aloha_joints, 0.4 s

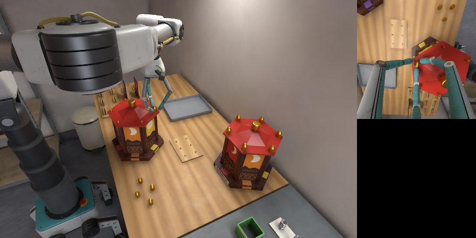R joints 101 53 -107 101 -85 81 77, 493 -218 204, 0 0 -100, -87 50 0, 23, tips 0 -18 199, 15 9 199, -16 9 199. Torso joints 441. Camera 254 -837 674, 38 68 -63, 88 -48 1
[1.770, 0.929, -1.863, 1.768, -1.488, 1.418, 1.339, 0.13, 0.000, -0.018, 0.199, 0.015, 0.009, 0.199, -0.016, 0.009, 0.199, 0.441]

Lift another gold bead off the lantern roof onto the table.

[1.760, 0.930, -1.866, 1.770, -1.497, 1.407, 1.341, 0.06, 0.000, -0.011, 0.199, 0.009, 0.005, 0.200, -0.013, 0.007, 0.199, 0.441]
